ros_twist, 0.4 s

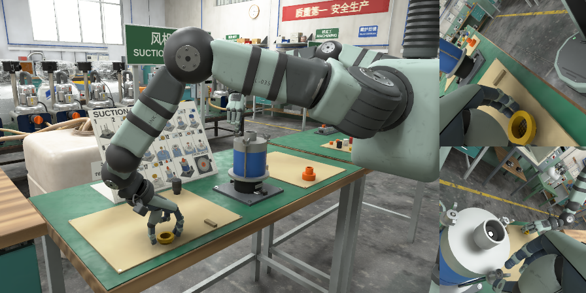R 555 6 199, 1 1 -100, -56 83 0, 9, tips 12 24 104, 13 55 105, 5 37 62, -8 34 55. L 414 392 16, 0 0 -100, 4 100 0, 49, tips 13 -9 104, 20 -70 105, 5 -70 105, -8 -34 55. Base. Camera -164 769 416, 70 -67 -26, -69 -73 1

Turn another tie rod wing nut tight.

right_twist: {linear: {x: 0.001, y: -0.001, z: -0.026}, angular: {x: 0.00, y: 0.00, z: 0.00}}
right_gripper: {position: 0.009}
right_thumb: {thumb_x: 0.000, thumb_y: 0.000, thumb_z: 0.000}
right_index: {index_x: 0.000, index_y: 0.000, index_z: 0.000}
right_middle: {middle_x: 0.000, middle_y: 0.000, middle_z: 0.000}
right_ring: {ring_x: 0.000, ring_y: 0.000, ring_z: 0.000}
left_twist: {linear: {x: 0.000, y: 0.000, z: 0.000}, angular: {x: 0.00, y: 0.00, z: 0.00}}
left_gripper: {position: 0.049}
left_thumb: {thumb_x: 0.000, thumb_y: 0.000, thumb_z: 0.000}
left_index: {index_x: 0.000, index_y: 0.000, index_z: 0.000}
left_middle: {middle_x: 0.000, middle_y: 0.000, middle_z: 0.000}
left_ring: {ring_x: 0.000, ring_y: 0.000, ring_z: 0.000}
cmd_vel: {linear: {x: 0.000, y: 0.000}, angular: {z: 0.000}}
